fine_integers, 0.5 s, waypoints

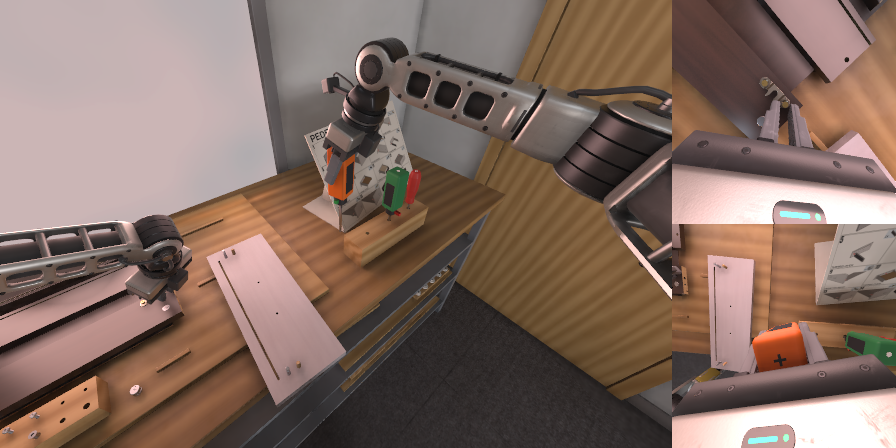R 584 -59 274, 23 27 -93, 76 -65 0, 42. L 487 334 56, 16 39 -91, 93 -37 0, 13. Base. Camera 124 -9 541, 75 -8 -66, -10 -99 0
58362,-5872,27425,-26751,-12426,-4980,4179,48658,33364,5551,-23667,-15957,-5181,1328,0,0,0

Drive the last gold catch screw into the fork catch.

58330,-5871,27523,-26751,-12428,-4982,3178,48568,33361,6966,-23675,-15956,-5190,1325,-1,4,2
